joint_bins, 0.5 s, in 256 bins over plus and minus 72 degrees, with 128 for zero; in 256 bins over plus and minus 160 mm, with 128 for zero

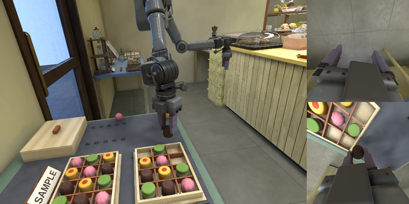R joints 8 25 91 74 -45 -103 75, 124 -753 1020, -1 1 -100, -85 53 1, 36. L joints 19 2 4 78 1 -97 -5, 542 286 990, 0 0 -100, 0 -100 0, 94. Torso joints 650. Base. Camera 179 -1330 1369, -16 91 -39, 99 14 -8

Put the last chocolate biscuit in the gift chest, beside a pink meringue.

124 162 107 73 142 156 127 91 128 128 128 128 128 128 128 255 128 128 128 128
